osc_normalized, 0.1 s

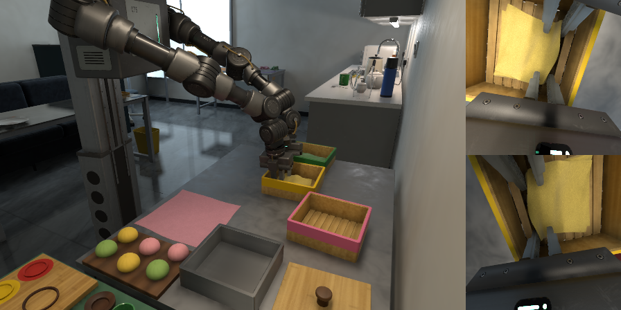R 612 -7 39, 11 12 -99, 98 -20 9, 16. L 631 83 41, 3 -27 -96, -98 20 -9, 16. Base. Camera 712 -993 548, -25 89 -38, 96 26 -1

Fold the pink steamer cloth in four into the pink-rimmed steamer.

[-0.004, 0.002, 0.012, 0.000, 0.000, 0.000, 0.71, -0.005, 0.003, 0.010, 0.000, 0.000, 0.000, 0.71, 0.000, 0.000, 0.000]
